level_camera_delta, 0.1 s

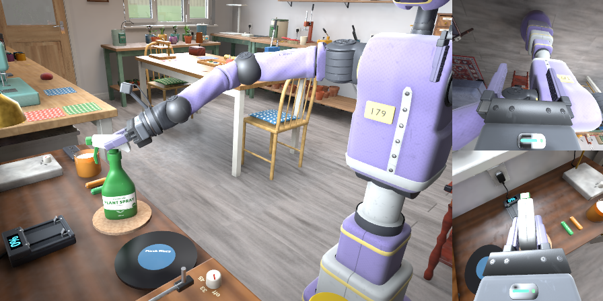R -266 303 710, -88 41 -24, -27 0 96, 24. L 359 89 486, 0 100 0, -65 0 76, 68. Camera 518, 1 41 91, 100 -3 0

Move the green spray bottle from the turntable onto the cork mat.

R500502500500500500518 L500500500
